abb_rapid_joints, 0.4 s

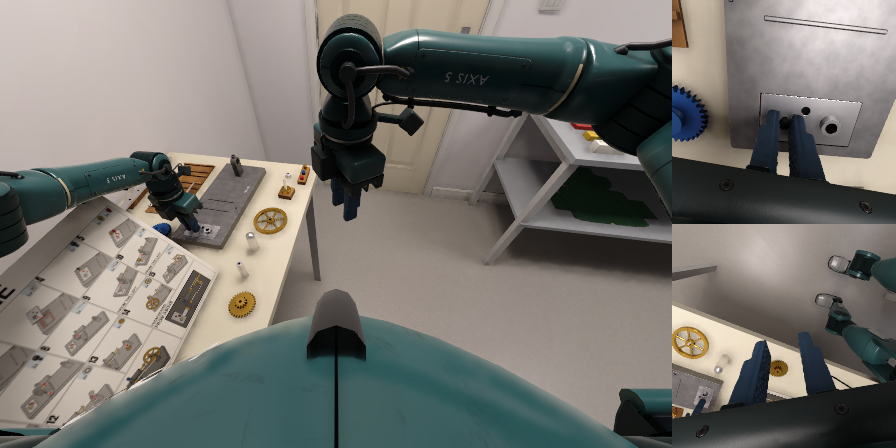R joints 97 19 -88 103 -82 93 -34, 395 -13 293, -1 1 -100, -88 -47 1, 28. L joints 76 40 -108 47 -79 63 -12, 561 403 36, 1 0 -100, -31 -95 0, 11. Torso joints 488. Base. Head 0 50. Camera 106 0 592, 64 0 -77, 0 -100 0
T_ROB_R: MoveAbsJ [97.3,18.8,-87.5,102.7,-81.6,92.9,-33.7], vmax, fine, tool0;
T_ROB_R: g_MoveTo 27.8;
T_ROB_L: MoveAbsJ [76.1,40.0,-108.2,47.3,-78.9,62.6,-11.9], vmax, fine, tool0;
T_ROB_L: g_MoveTo 10.8;
Set_torso [488.2];
Set_base [0.0,0.0,0.0];
Set_head [0.1,50.1];

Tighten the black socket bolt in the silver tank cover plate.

T_ROB_R: MoveAbsJ [97.2,18.9,-87.6,102.8,-81.8,92.8,-33.7], vmax, fine, tool0;
T_ROB_L: MoveAbsJ [75.6,39.8,-107.2,46.7,-79.2,63.1,-55.4], vmax, fine, tool0;
T_ROB_L: g_MoveTo 0.4;
Set_torso [489.2];
Set_base [0.1,-0.1,0.0];
